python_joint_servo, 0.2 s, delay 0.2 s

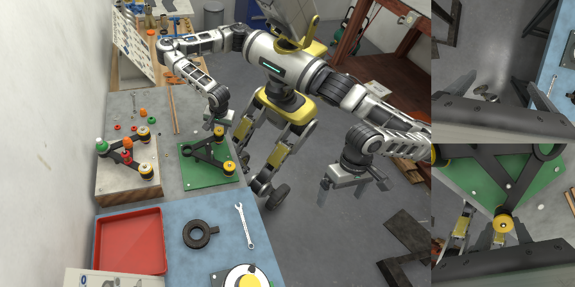R joints 90 23 -96 116 -84 89 62, 307 -53 98, -15 -9 -98, 50 -87 0, 43. L joints 133 98 -113 129 -97 109 -92, 303 434 208, 13 22 -97, 87 -50 0, 110. Torso joints 321. Base. Camera 793 411 836, -45 -44 -78, -73 68 3
right.servo_j([1.565, 0.409, -1.671, 2.023, -1.466, 1.561, 1.089])
right.gripper.move(0.043)
left.servo_j([2.324, 1.711, -1.969, 2.244, -1.698, 1.906, -1.607])
left.gripper.move(0.110)
torso.move(0.321)
base.move(0.000, 0.000, 0.000)

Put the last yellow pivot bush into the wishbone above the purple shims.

right.gripper.move(0.053)
